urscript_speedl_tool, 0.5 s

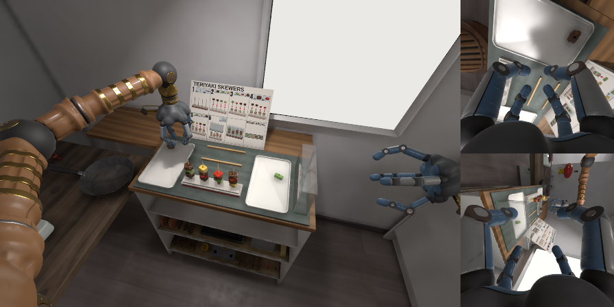R 451 499 392, -92 33 23, -5 -67 74, 112, tips 0 -66 179, 66 0 179, 0 66 178, -66 0 178. L -220 593 689, 0 100 -1, -78 1 62, 46, tips 0 33 178, 33 0 178, 0 -33 178, -33 0 179. Base. Head 7 45. Camera 760, 0 71 71, 100 0 0

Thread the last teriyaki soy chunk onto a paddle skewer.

speedl(in_tool([0.000, 0.000, 0.000, 0.00, 0.00, 0.00]), a=5) # right
rq_move(109) # right
set_thumb([0.000, 0.000, 0.000]) # right
set_index([0.000, 0.000, 0.000]) # right
set_middle([0.000, 0.000, 0.000]) # right
set_ring([0.000, 0.000, 0.000]) # right
speedl(in_tool([-0.039, 0.186, 0.054, -0.01, 0.00, -0.05]), a=5) # left
rq_move(195) # left
set_thumb([0.000, 0.000, 0.000]) # left
set_index([0.000, 0.000, 0.000]) # left
set_middle([0.000, 0.000, 0.000]) # left
set_ring([0.000, 0.000, 0.000]) # left
set_base([0.000, 0.000, 0.000])
set_head([0.00, 0.00])
